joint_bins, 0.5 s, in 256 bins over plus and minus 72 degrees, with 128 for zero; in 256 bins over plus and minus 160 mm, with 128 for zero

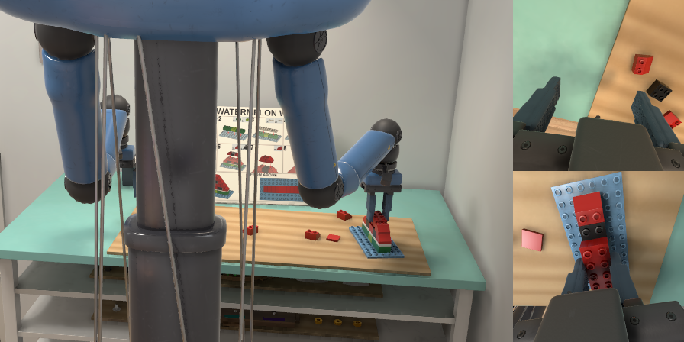R joints 38 16 92 0 -107 -43, 433 -493 86, 0 0 -100, 8 -100 0, 30. L joints -3 14 99 0 -113 3, 508 194 112, 0 0 -100, 0 -100 0, 94. Torso joints 725. Base. Camera -1290 -69 767, 95 -6 -31, -5 -100 4

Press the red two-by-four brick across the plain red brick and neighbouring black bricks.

128 128 122 128 134 128 0 127 129 127 128 128 128 255 128 128 128 128
